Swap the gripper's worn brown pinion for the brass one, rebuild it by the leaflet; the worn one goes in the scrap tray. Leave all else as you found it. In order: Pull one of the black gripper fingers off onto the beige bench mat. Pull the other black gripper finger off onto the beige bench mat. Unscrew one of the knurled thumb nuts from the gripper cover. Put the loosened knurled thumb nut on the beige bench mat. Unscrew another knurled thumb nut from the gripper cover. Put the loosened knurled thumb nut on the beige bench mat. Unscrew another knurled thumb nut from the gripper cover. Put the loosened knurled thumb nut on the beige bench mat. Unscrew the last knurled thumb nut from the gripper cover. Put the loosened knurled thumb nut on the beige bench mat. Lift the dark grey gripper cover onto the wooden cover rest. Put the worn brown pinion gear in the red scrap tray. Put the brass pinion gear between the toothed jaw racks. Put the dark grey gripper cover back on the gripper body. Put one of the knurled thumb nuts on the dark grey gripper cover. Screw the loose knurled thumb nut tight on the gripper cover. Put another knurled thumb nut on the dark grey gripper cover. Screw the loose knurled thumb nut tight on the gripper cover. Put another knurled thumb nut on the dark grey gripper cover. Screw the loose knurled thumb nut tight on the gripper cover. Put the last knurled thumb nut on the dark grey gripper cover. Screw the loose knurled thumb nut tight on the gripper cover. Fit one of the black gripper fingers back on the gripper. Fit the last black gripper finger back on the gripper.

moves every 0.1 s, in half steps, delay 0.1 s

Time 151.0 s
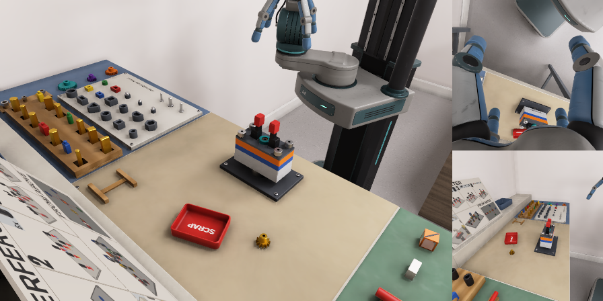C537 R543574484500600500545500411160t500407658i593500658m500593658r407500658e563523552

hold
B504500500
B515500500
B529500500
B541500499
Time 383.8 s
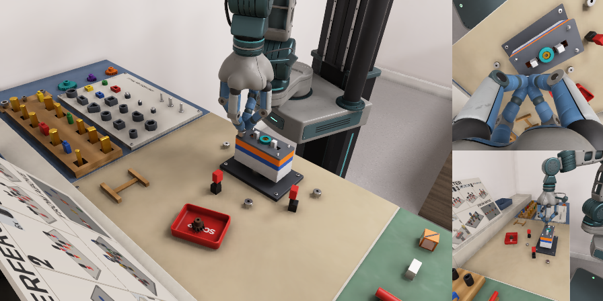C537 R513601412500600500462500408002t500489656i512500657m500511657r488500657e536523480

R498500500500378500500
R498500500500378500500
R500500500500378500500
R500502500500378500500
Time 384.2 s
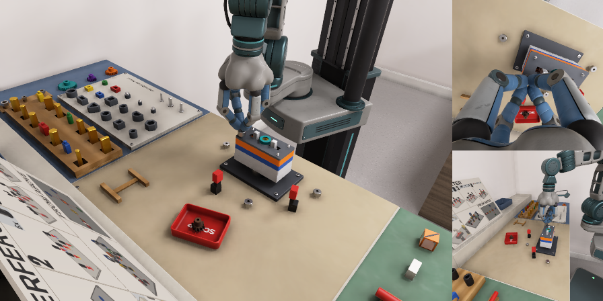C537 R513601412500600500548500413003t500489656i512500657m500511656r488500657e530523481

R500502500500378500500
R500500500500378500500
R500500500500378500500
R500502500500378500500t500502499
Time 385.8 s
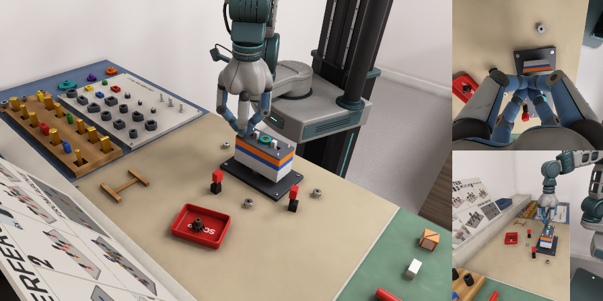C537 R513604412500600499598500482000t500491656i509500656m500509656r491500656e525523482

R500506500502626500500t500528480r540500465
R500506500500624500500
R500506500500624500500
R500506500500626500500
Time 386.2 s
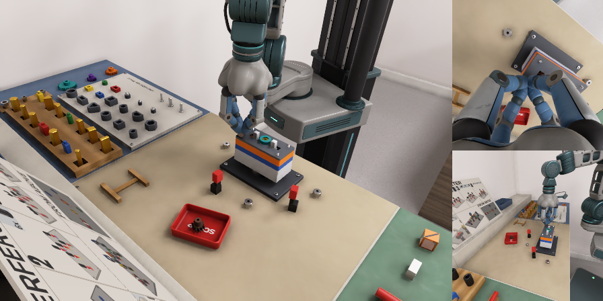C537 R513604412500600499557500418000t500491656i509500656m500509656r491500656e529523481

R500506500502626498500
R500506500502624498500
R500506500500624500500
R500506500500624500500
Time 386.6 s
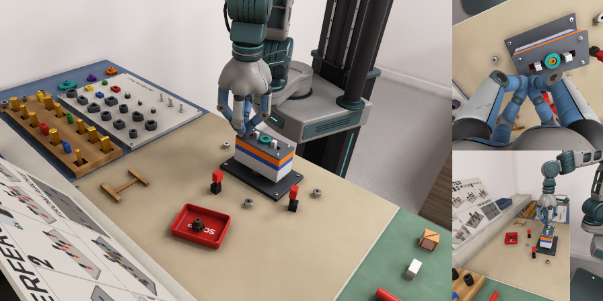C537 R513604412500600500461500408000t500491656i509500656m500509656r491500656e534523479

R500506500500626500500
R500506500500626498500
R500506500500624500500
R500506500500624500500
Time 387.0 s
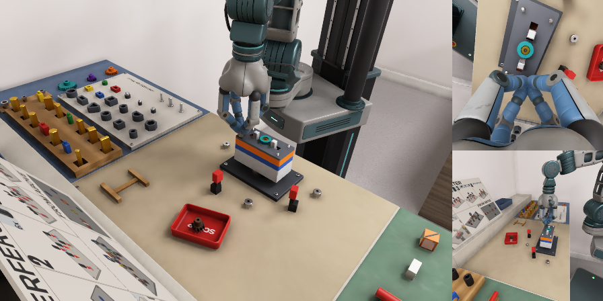C537 R513604412500600500407500463000t500491656i509500656m500509656r491500656e539523478

R500506500500626500500
R500506500500626500500
R500506500500624500500
R500506500500624500500
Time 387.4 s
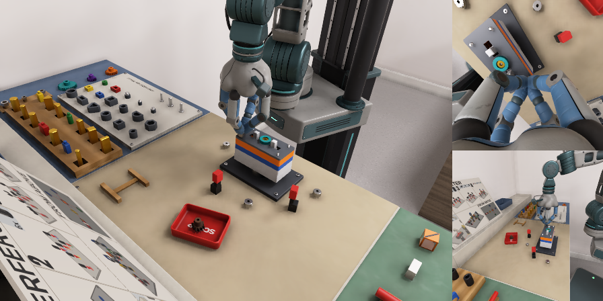C537 R513604412500600500419500559000t500491656i509500656m500509656r491500656e544523475

R500506500500624500500
R500506500500626500500
R500506500500618500500
R500506500500576500500
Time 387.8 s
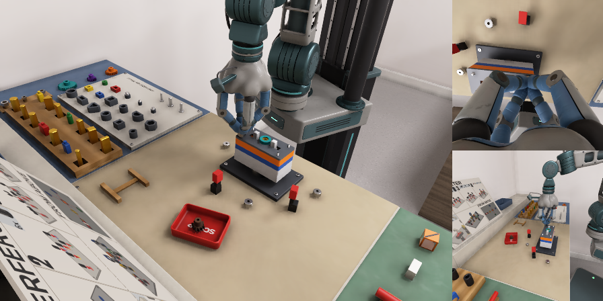C537 R513604412500600500495500600000t500491656i509500656m500509656r491500656e549523472

hold
hold
hold
R500492500500452502500
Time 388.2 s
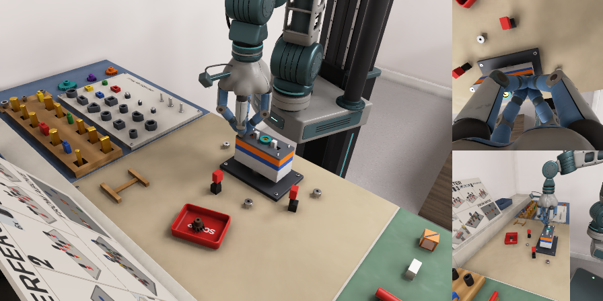C537 R513604412500600500517500599000t500491656i509500656m500509656r491500656e550523471

R500480500500402502500
R500478502500380500500
R500488502500378500500i461500467m500461466
R500500500500378500500
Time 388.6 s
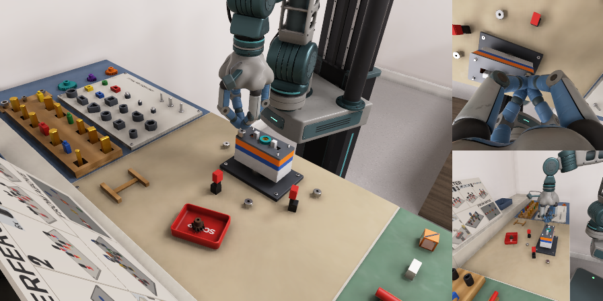C537 R513601412500600500451500587000t500492655i509500656m500508656r491500656e548523474

R500502500500378498500
R500500500500378498500
R498502500500378500500
R500500500500378500500
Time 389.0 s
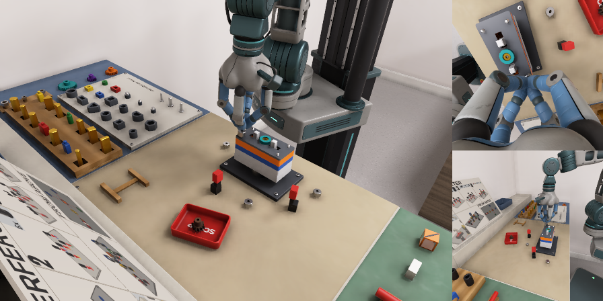C537 R513601412500600500401500517000t500492655i509500656m500508656r491500656e543523476

R500500500500378500500t500522485i467500474m500466474r535500473
R498500500500378500500t500516489i474500481m500474481r527500480
R500502500500378500500t500511493i482500488m500482488r519500487
R500502500500378500500t500505497i491500494m500490494r511500493
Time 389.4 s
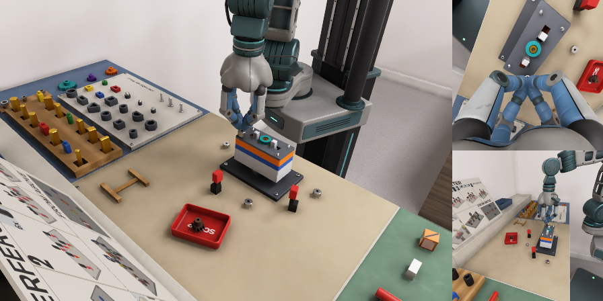C537 R513601412499600500425499433000t500491655i510500656m500509656r490500657e538523479

R500502500502378500500t500499500i500500499m500499499r502500498
R500500500502378500500r502500499
R500500500500378498500
R500500502500378498500
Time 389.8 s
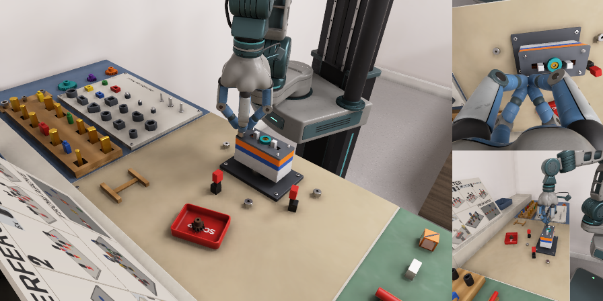C537 R513601412500600500506500400003t500489656i512500656m500511657r488500657e533523480

R498502502500378500500r504500498
R500502500500378500500i497500499
R500500500500378500500
R500500500500378500500
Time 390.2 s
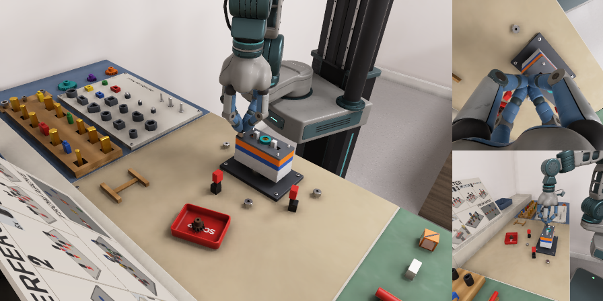C537 R513602412500600500581500442003t500489656i513500656m500511657r488500657e528523481

R500500500500378500500
R500502500500378500500
R500500500500378500500
R500500500500378500500
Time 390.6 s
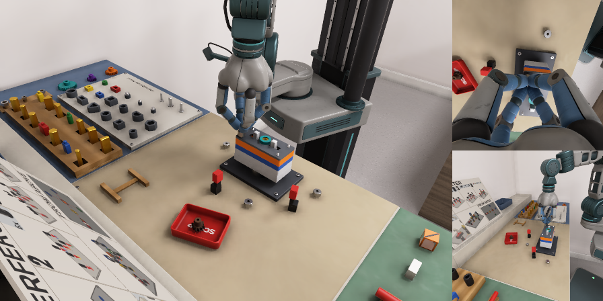C537 R513602412500600500596500527003t500489656i512500657m500511657r488500657e524523482

R500502500500386500500t500502500
R500512500498426500500
R500520500498480498500i496500499
R500514502500546498500t500502499
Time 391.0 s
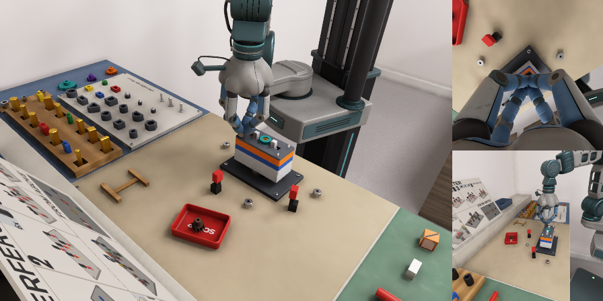C537 R513603412500600500559500580003t500489657i512500657m500511657r488500657e522524482

R500508502500596500500t500507497i489500495m500489495r512500494
R500508500502620500500t500518489i473500482m500473482r528500481
R500508500502624500500t500527480i461500467m500461467r540500466
R500508500502626500500t500527480i460500466m500460466r541500465
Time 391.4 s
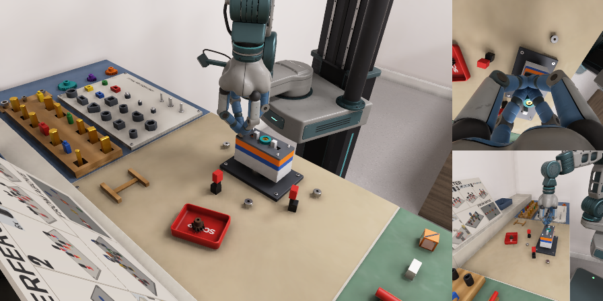C537 R513604412500600499596500526000t500491656i510500656m500509656r490500656e523523482

R500508502500626500500e522500495
R500508502500624500500
R500508500502624500500m500460466r540500466
R500508500502626500500
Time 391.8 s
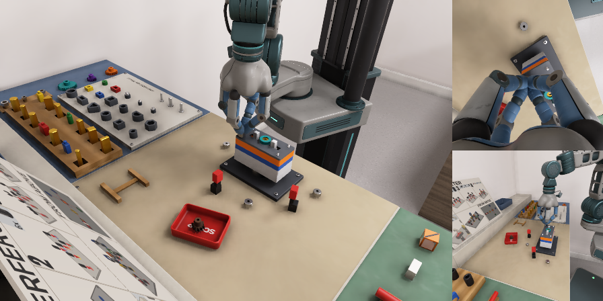C537 R513604412500600499581500441000t500491656i509500656m500509656r491500656e527523482

R500508500502626500500
R500508500500624500500
R500508500500624498500
R500508500500626498500
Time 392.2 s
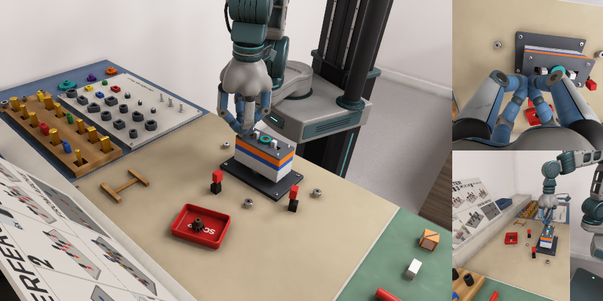C537 R513604412499600499505499400000t500491656i509500656m500509656r491500656e531523480

R500508500502626500500
R500508500502624500500
R500508500500624498500
R500508500500624498500
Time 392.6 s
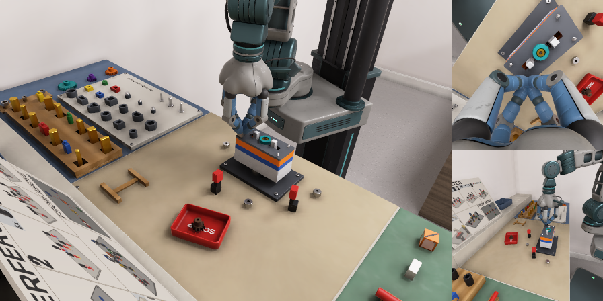C537 R513604412500600500425499434000t500491656i509500656m500509656r491500656e536523479

R500508500500626500500
R500508500500626500500
R500508500500624500500
R500508500500624498500
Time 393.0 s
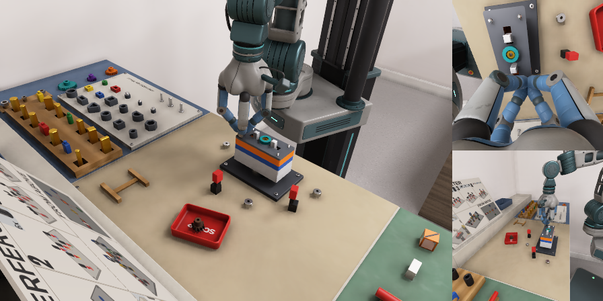C537 R513604412500600499402500518000t500491656i509500656m500509656r491500656e541523477

R500508500500626500500
R500508500500626500500
R500508500500624500500
R500508500500624500500
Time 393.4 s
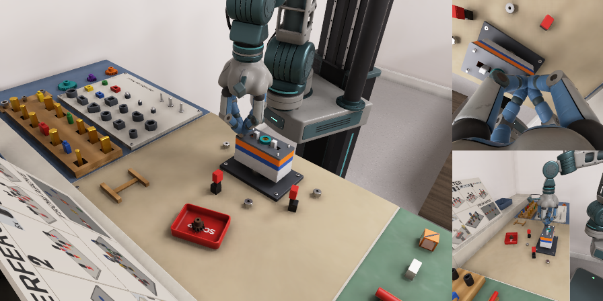C537 R513604412500600500453500588000t500491656i509500656m500509656r491500656e546523474

R500508500500618500500
R500508500500576500500
R500508500500530500500
hold
